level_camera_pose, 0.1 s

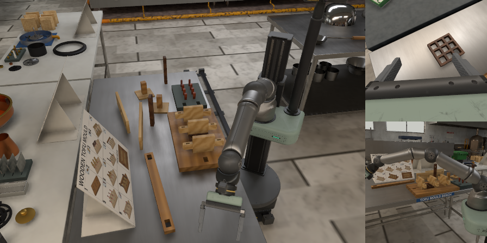R 110 851 532, -18 68 -71, -97 1 25, 110. Base. Camera 969, 0 61 79, 100 1 0
R528713383482568429403501525110 B500500500

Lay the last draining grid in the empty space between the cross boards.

R527723376479564426404500527110
